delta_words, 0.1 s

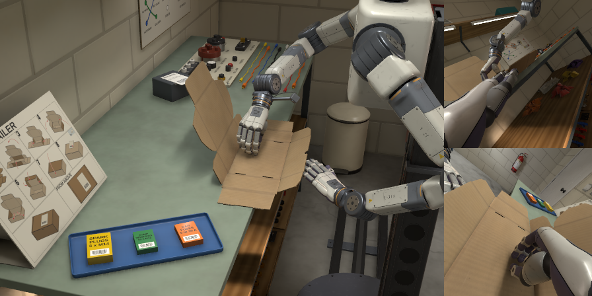R 116 845 1571, -7 98 -18, -37 -19 -91, 8, tips 15 37 123, 22 60 126, 4 60 125, -12 60 122, -28 62 109. L 302 918 1437, -30 76 58, 35 65 -67, 28, tips 55 -104 74, 27 -143 97, 4 -151 104, -17 -141 102, -40 -122 86. Base. Camera 1704, 1 47 88, 100 -1 0

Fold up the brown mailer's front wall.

R down 10 near 1 tipaway 0 open 6t500494502i500500500m500500500r500500500l500500500 L left 21 up 35 near 1 tipnear 5 tipright 2 open 1t500500500i500500499m500497496r500496496l500500500 B500500500
